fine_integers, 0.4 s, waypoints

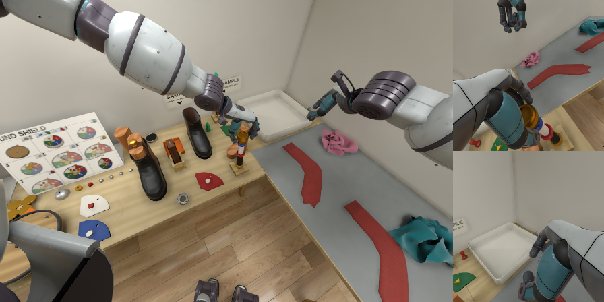R 701 -212 1118, 25 43 -87, 89 -45 4, 18, tips 24 31 133, 25 85 135, 9 55 93. L 616 37 1017, 0 -4 -100, -57 82 -3, 56, tips 21 -20 153, 34 -96 155, 9 -96 155. Base. Camera 147 13 1503, 61 12 -78, 20 -98 0
70142,-21168,111844,-23955,-14968,-6622,1849,2395,3089,13295,2534,8497,13501,852,5457,9294,61622,3662,101673,9395,-29810,565,5574,2140,-1977,15315,3378,-9612,15465,888,-9569,15479,0,0,0

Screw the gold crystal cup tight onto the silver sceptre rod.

70221,-20974,111895,-23969,-14981,-6622,1861,2402,3095,13296,2511,8497,13492,854,5443,9225,61870,3828,101782,14678,-27682,593,5576,2130,-1989,15315,3308,-9597,15463,886,-9536,15472,-2,-3,-1
